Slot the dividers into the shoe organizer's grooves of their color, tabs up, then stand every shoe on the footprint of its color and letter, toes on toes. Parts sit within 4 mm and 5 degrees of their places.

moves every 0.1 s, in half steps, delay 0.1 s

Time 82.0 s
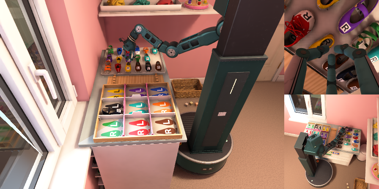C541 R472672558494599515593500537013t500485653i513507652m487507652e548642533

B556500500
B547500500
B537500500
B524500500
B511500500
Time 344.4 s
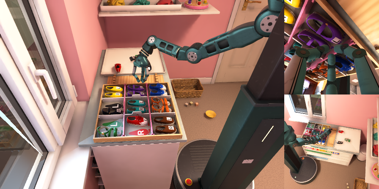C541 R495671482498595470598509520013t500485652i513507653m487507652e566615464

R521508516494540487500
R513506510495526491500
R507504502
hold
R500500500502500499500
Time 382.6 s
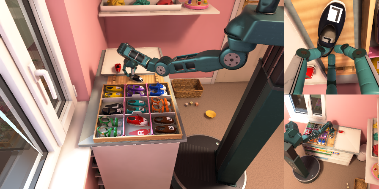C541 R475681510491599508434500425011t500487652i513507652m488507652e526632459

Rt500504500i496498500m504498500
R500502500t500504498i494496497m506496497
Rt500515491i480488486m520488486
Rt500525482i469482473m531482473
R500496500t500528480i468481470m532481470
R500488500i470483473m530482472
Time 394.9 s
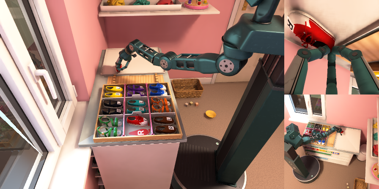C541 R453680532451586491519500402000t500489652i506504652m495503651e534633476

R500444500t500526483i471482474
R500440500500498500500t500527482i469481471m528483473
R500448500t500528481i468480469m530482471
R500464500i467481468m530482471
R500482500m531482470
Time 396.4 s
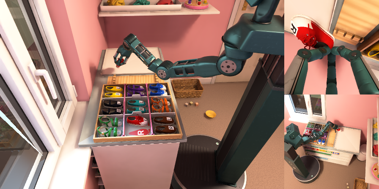C541 R455662517452587513474500403000t500489651i506503652m495503651e529641464

R507512415500572497500
R505516432500558497500
R504518455499540498500
R502516472499524498500
R501510486499512498500
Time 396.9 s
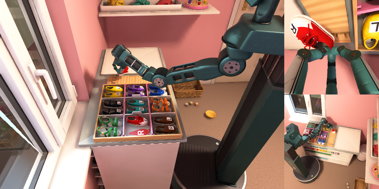C541 R457665500465587535429500429000t500489651i506503652m495503651e522642448

hold
hold
hold
R500520500499496498500
R502542499497494500500
R503552500
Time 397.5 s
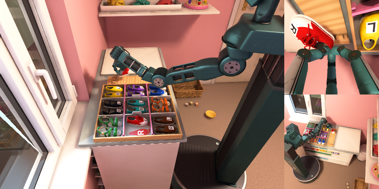C541 R457667499466587535428500431000t500489651i506503652m495503651e521642446

R501546502
R500538500
R502532499
R502522499
R500514500
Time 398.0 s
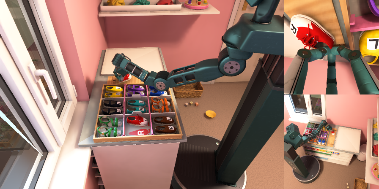C541 R457679499466588534429500430000t500489651i506503652m495503651e524647446

R500510500
R500512500t500521487i473485478m525486479
Rt500507496i490494494m509495494
Rt500499500i501500500m499500500
Rt500499500
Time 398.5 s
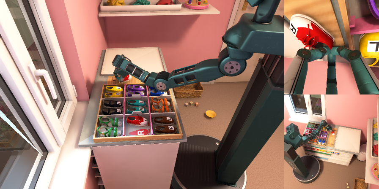C541 R457680499465587534429499430000t500488651i505503651m495503651e524648446

Rt500499500i503502500m499501500
R500510497t500499500i503502500m498501500
Rt500496500i507504501m494503500
Rt500494501i509505501m492505501
Rt500493501i506504501m493504501
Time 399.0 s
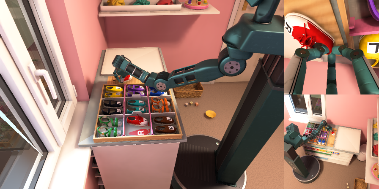C541 R457681499466587534429500430007t500485651i509505652m492505651e524648446

R500500500t500495501m496502501
Rt500499500
Rt500503500i503502501
R499500498t500504500i504502502
Rt500503500
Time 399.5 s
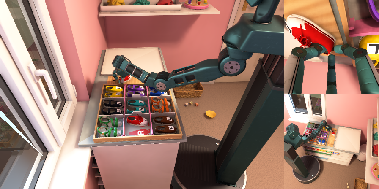C541 R457681499466588534429500430018t500480652i513508652m485509652e524648446

Ri504502502
Ri504502501
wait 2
R500498500
R500494500
R500484500
R500472500i500500501
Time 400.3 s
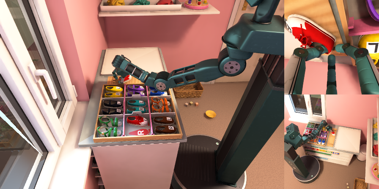C541 R457680498466588534429500430019t500482652i517510653m485509652e524647446

R500460500i498499500
R498458501i498499499
R498472501i498499499
R500490500
hold
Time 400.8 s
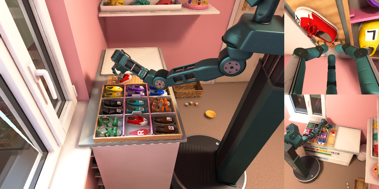C541 R457672498466588534429500430018t500482652i515509653m485509652e522644446

hold
R501496502499492498500t500502500i498499500m502499500
R504492502496484495500t500505498i494496497m506497497
R507490505492470491500t500502500i498499500m501499500
R510490505491454487500t500505498i494496497m506497497
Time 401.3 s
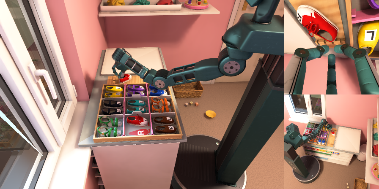C541 R457671499465589530435500424011t500486652i512507651m488507651e523645447

R511494507489440481500t500498501i502501501m498501501
R512496508489430475500t500498501
R512498508492424472500m497502502
R512500505495422473500
R512504505499422472500
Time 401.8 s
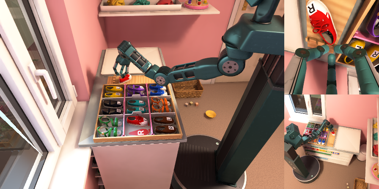C541 R460670500475597504487500401013t500485652i513507652m487507652e525644454

R512506505502424472500
R511508504505432475500
R508508503507444481500
R507510502507462486500
R506510500506476492500
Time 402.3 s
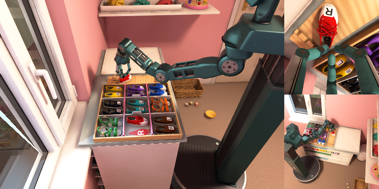C541 R463672500497600498545500411014t500485652i513508652m487508652e526642457

R503506500503488497500
hold
R500500500
hold
R500500500500500500500
R500504500500494500500
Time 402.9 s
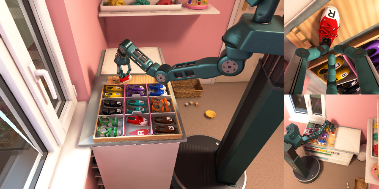C541 R464673501499600500552500414014t500485652i513508652m487508652e526643457

R500506500500486500500
R500508500499482498500
R500508500499484498500
R500510500500490500500
R500514500
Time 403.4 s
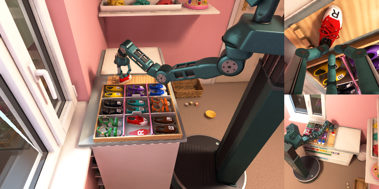C541 R464675501500600500561500421014t500485652i513508652m487508652e527644458

R500518500
R502524499
R502522499
R500516500t500503500i498499500m502499500
R498510501t500505500i496498500m504498500
